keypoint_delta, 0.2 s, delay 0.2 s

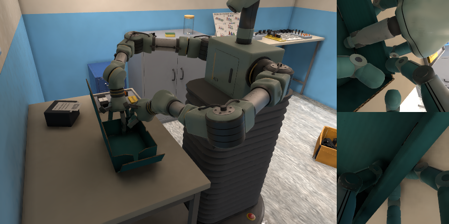R -185 584 859, 10 98 -20, -43 22 88, 23, tips 0 -18 152, 15 13 145, -16 12 147. L -137 514 863, -59 57 58, -40 -82 40, 11, tips 0 -2 145, 17 -10 108, -16 -9 109. Base. Camera 602, 1 50 87, 100 -3 0

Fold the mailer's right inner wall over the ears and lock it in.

R499502500503499496498502505t500496499i500500500m495499501 L498509500500498500504505497t500498500i500500500m500500500 B500500500
